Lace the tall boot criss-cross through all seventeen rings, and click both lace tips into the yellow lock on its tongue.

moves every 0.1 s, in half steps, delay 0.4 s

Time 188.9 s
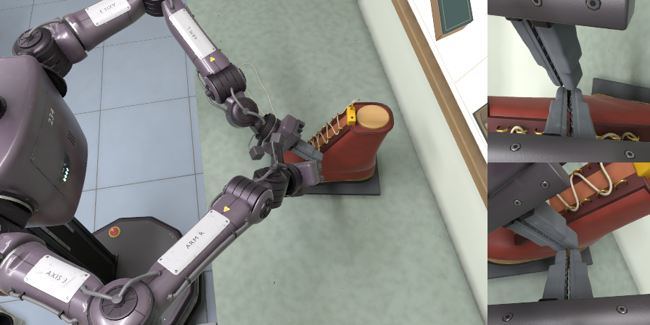C559 R530726386552562558583448482002e446664288 L532728390582547468451587503003e437668476

R482494451501500498500 L497496496498500499500
R480518450500496491500e477510457 L496484482489496499500
R483548462502492483500e484524470 L494472468481492502500
R488542480502490479500e488528479 L497464465477490502500
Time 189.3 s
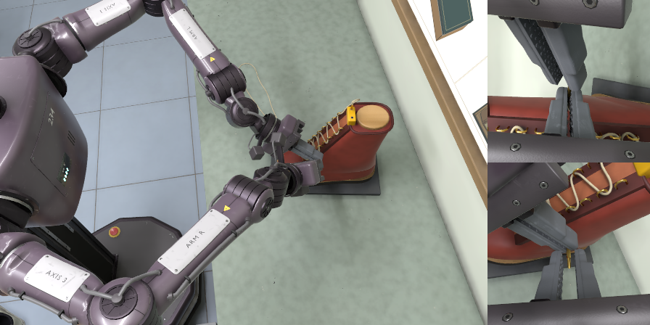C559 R529726386552563558584448482012e446664288 L532728391582547468451587503003e437668476

R493518492500488478500 L503456468475488501500
R495504497501488476500 L505448476477488502500
R494504499502488474500 L507444481477490502500
R495506497502488474500 L508440488476490499500e505496494
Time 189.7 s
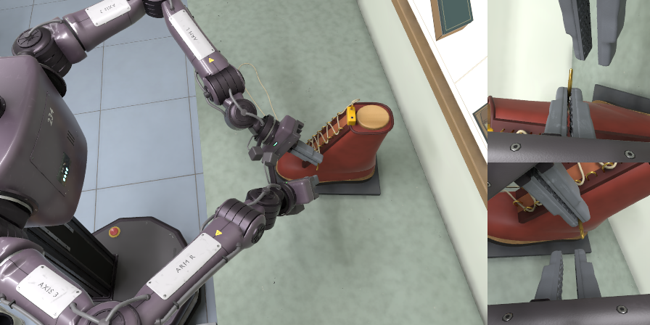C559 R526730376554559560580443484012e441666279 L532725387583545467451587495003e438668475

R496506496502486474500 L512436495476490499500e502494496
R496506496502486474500 L513434505477490502500e500494500
R495506497502488474500 L513434513477488502500e496492503
R496502500502490479500 L515428523476488499500
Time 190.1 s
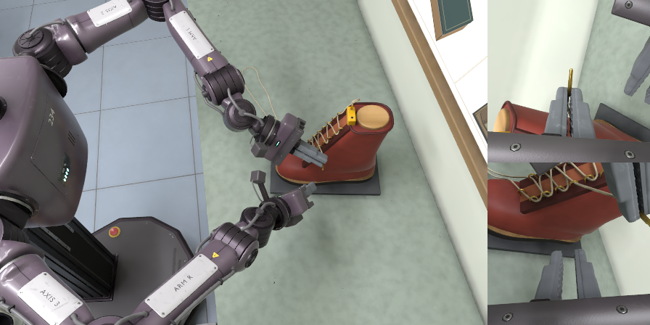C559 R525733375558550565571431490012e439671275 L533716382585541467451584477003e439669473

R494502499501492485500 L512432533478490500500
R498498499500496491500 L499454542489498499500
R497500501 L484480550504504497500
L473494563513508497500
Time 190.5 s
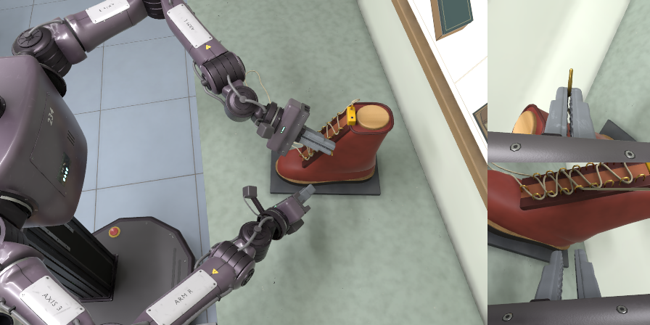C559 R525735374560535572555416496012e438675274 L537700382588534467454577456003e439667474

L467498575517512497500e451490554
L468506587521510499500e447490552
L474514592527506500500e449494544
R499494506 L484526586532502503500
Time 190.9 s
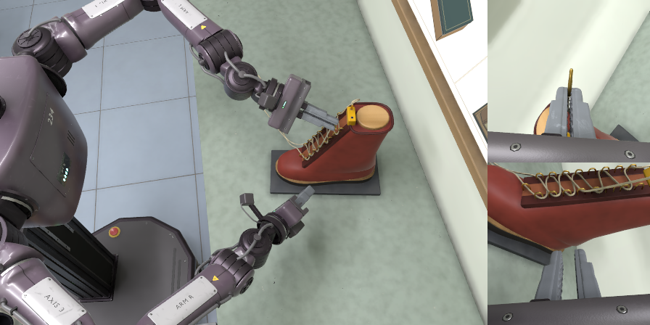C559 R525736374559531574549413498012e437676274 L537690390589531467455573448003e434666480

R501492512 L493538577533498505500
R500488518 L502550572534496504500
R500486522 L506562572534496504500
R501482530 L508572564530494502500
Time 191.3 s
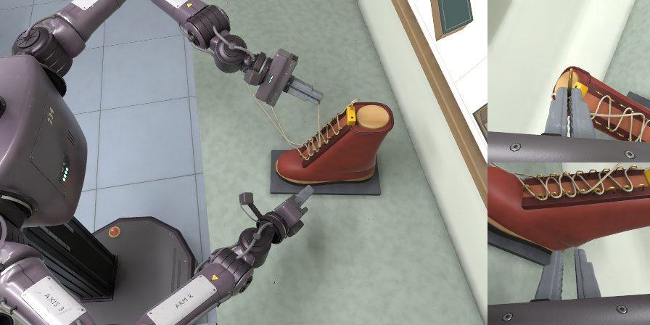C559 R524736374559531574549413498012e437676274 L531691406587535465453580462003e421664492

R500478536 L511580557529494501500e509512496
R501476543 L513586545525496499500e518514491
R503476547 L518588531521496499500e523522485
R505476552 L536582513514496498500e542522470
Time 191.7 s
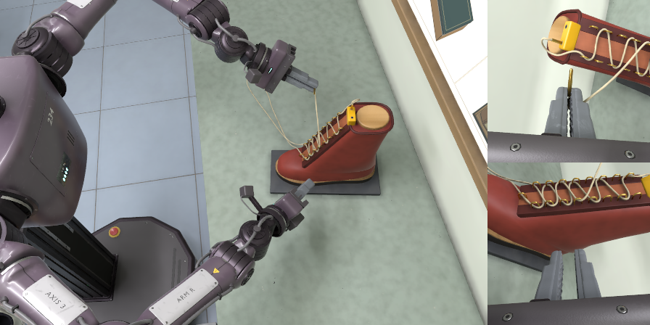C559 R525734378559531574549413498012e439676276 L531703426586546478451586485003e417665495

R508478555 L552568499
R512486553 L534534477503500499500
R512492548e523504547 L504498457
R508492542e521502547 L478476446
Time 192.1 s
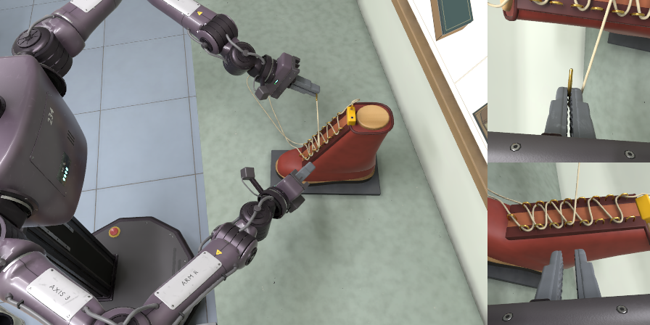C559 R526729386559531574549413498012e442675281 L534719436587549489451587499003e419669494

R507496535e516506539 L462470447
R508498529e513508536 L463476457
R506500523e510504530 L475484470
R503500513e506504519 L488492483
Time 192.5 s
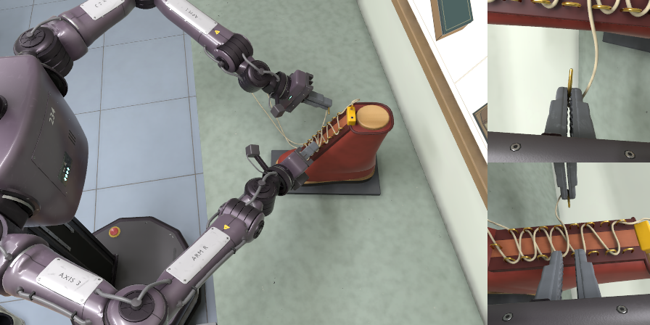C559 R529726398559531574549413498012e447675290 L542732434587549493451587503003e427671488

L496498491
L497498496
hold
hold
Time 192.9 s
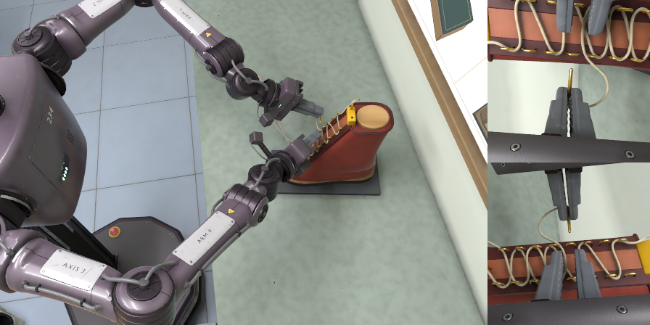C559 R531725407559531574549413498012e450675296 L535726423587549493452587503003e428669487

hold
hold
R499498497
hold
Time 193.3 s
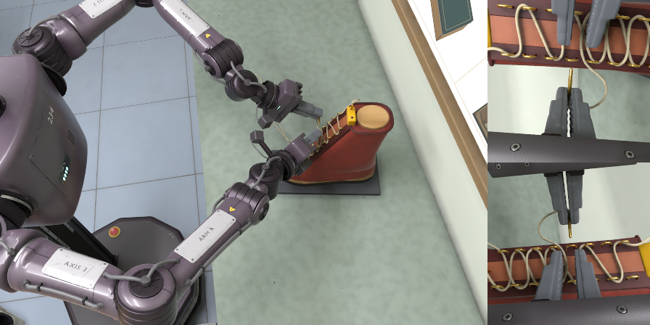C559 R531726407559531574549413498012e450675297 L535726422587549493451587503003e428670487

hold
R498498499500500500497 L504500500500498500500
L512504499
R500498500 L513506497
R504500502 L511506496
R504500504 L504502493
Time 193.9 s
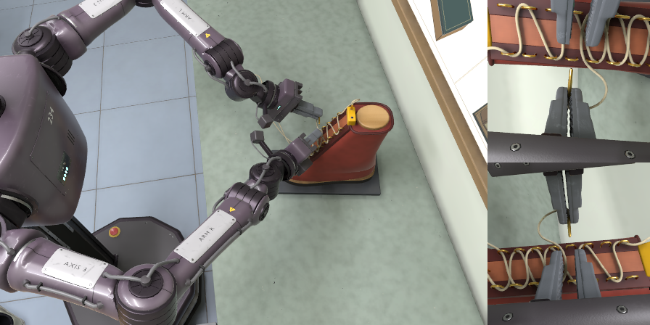C559 R531726407559531574549413498012e450675297 L535726423587549493451587503003e428670487

R504498504 L498498490
R504500504 L496498485
R505502507503500499500 L496498482
R507502508 L497498483
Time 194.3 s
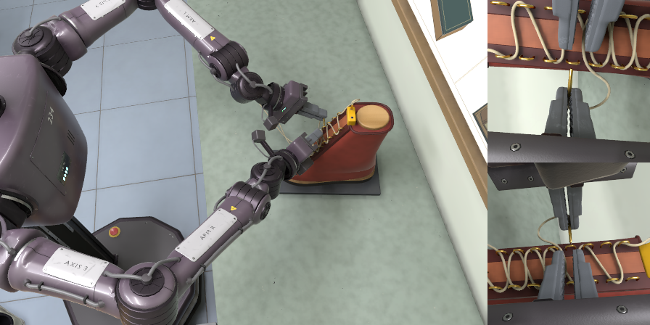C559 R532726408559531574549413498009e450675298 L538728422587549493451587502003e430670485

R506500505500500500500 L497498483
R504500504 L496498485
R502500505 L496498487
R501500503
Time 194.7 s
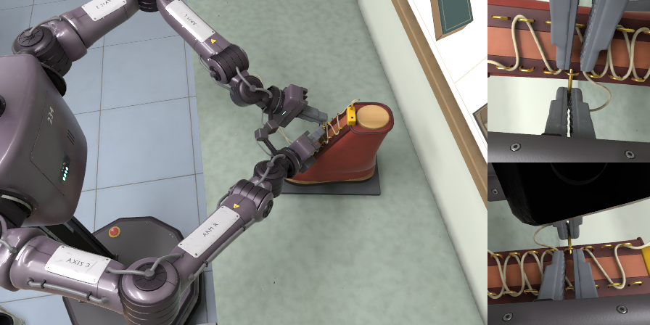C559 R534727410559530575549413497009e451677300 L538728419587549493451587502003e431671484

R500500500
hold
hold
R499498497500500500495
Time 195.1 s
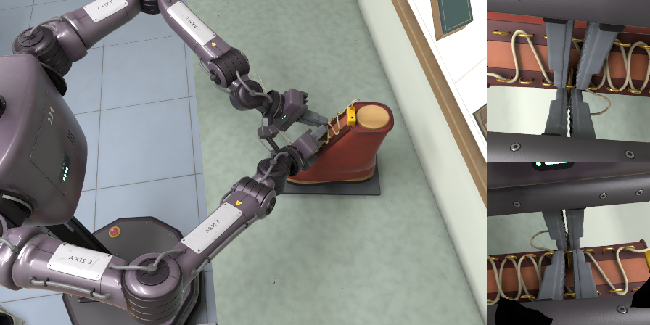C559 R535727411559531575549413497009e451677302 L538728416587549494451587502003e432671482

hold
hold
hold
hold
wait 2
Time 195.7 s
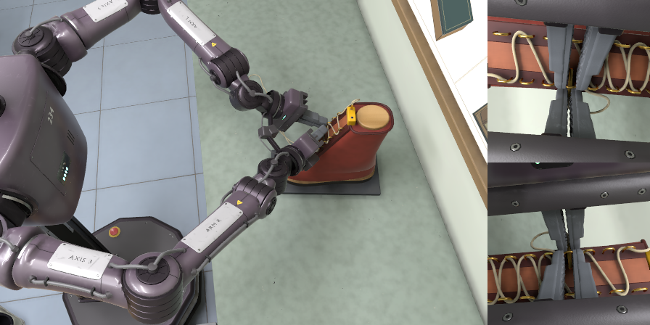C559 R536727411559531575549413497007e452678303 L538728416587549494451587502003e433671482

R496498498500500500490
hold
hold
L498498499500500500510
L498498499500500500506
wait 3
L497498496
hold
L487492498
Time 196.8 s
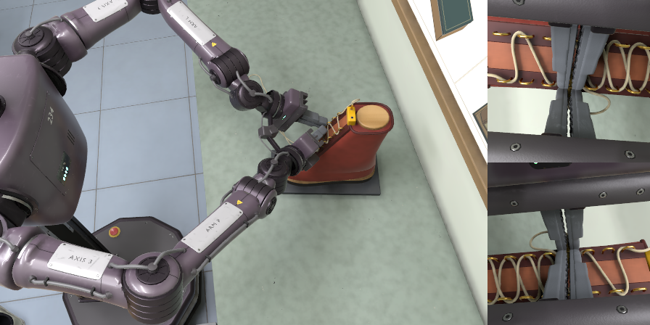C559 R536727411559531574549413497002e452677303 L538728416587549493451587503003e432671482

L478488500
R497498492 L472484502
R496498485500502500500 L472484502500500500509
R496496482494512499500 L482490500
